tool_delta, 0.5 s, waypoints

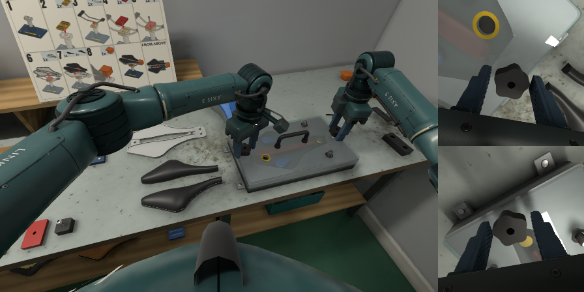R 363 439 474, 0 100 0, -3 0 -100, 47. L 73 438 398, 0 100 0, -78 0 -62, 47. Base. Head 0 47. Camera 1332, 0 73 68, 100 0 0

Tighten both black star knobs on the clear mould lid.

R500500500500500481500 L500500500500500480500 B500500500
